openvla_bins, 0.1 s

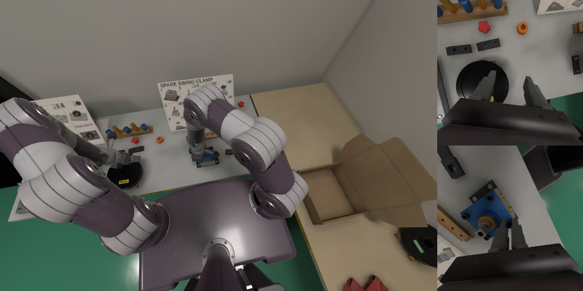R -93 73 870, 0 46 89, -19 87 -45, 12. L -423 60 797, 6 9 99, 99 13 -7, 60. Base. Camera 902, 0 -46 -89

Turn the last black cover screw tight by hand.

128 128 128 128 149 168 0 128 128 128 128 128 128 163 128 128 128
